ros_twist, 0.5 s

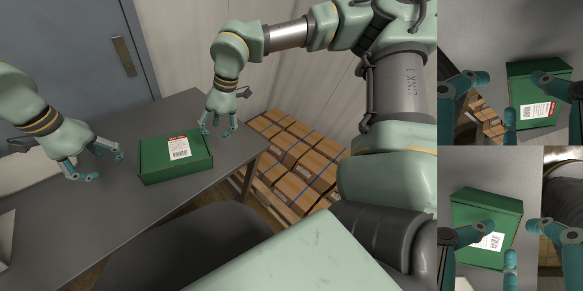R 444 -184 183, 7 14 -99, -91 40 -1, 45, tips 0 -30 147, 27 15 146, -26 15 146. L 453 143 184, 10 -14 -99, 94 33 5, 59, tips 0 38 146, 32 -19 147, -33 -19 147. Base. Camera 97 -33 528, 60 -28 -75, -42 -91 0

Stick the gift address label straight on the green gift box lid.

right_twist: {linear: {x: -0.002, y: -0.009, z: 0.003}, angular: {x: 0.02, y: -0.01, z: -0.02}}
right_gripper: {position: 0.045}
right_thumb: {thumb_x: 0.000, thumb_y: 0.000, thumb_z: 0.000}
right_index: {index_x: 0.000, index_y: 0.000, index_z: 0.000}
right_middle: {middle_x: 0.000, middle_y: 0.000, middle_z: 0.000}
left_twist: {linear: {x: 0.001, y: 0.000, z: 0.000}, angular: {x: 0.00, y: 0.00, z: 0.00}}
left_gripper: {position: 0.059}
left_thumb: {thumb_x: 0.000, thumb_y: 0.000, thumb_z: 0.000}
left_index: {index_x: 0.000, index_y: 0.000, index_z: 0.000}
left_middle: {middle_x: 0.000, middle_y: 0.000, middle_z: 0.000}
cmd_vel: {linear: {x: 0.000, y: 0.000}, angular: {z: 0.000}}
